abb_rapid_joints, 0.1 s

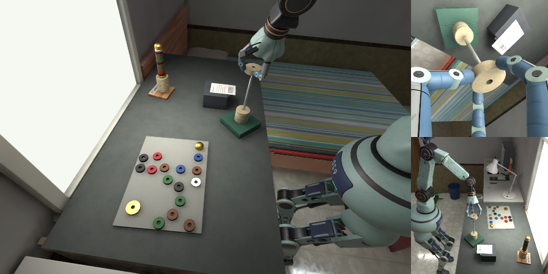R joints 8 4 117 -28 44 82, 411 -142 267, 13 -36 -92, 31 -87 39, 43, tips 0 -16 133, 32 15 148, -33 16 148. Torso joints 263. Base. Camera 445 460 573, 12 -66 -74, -97 -24 5
MoveAbsJ [7.6,3.7,116.6,-27.9,43.7,82.0], vmax, fine, tool0;
g_MoveTo 43.3;
Set_thumb [0.0,-16.4,132.8];
Set_index [32.0,15.4,147.8];
Set_middle [-33.4,16.2,148.4];
Set_torso [263.2];
Set_base [0.0,0.0,0.0];

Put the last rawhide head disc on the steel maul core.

MoveAbsJ [8.7,3.3,117.3,-28.1,43.3,81.3], vmax, fine, tool0;
g_MoveTo 28.5;
Set_thumb [0.0,-15.9,133.0];
Set_index [20.9,13.7,145.6];
Set_middle [-22.7,14.3,146.5];
Set_base [-0.2,-0.2,0.0];
